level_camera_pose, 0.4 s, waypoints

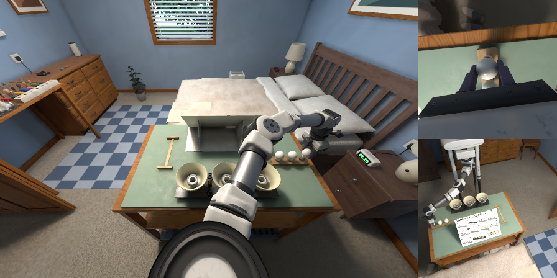R 515 566 465, 13 99 1, 14 0 -99, 43. Base. Head 0 45. Camera 660, 0 71 71, 100 0 0
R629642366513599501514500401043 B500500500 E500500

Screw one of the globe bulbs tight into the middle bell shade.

R617617362511599506554500416038
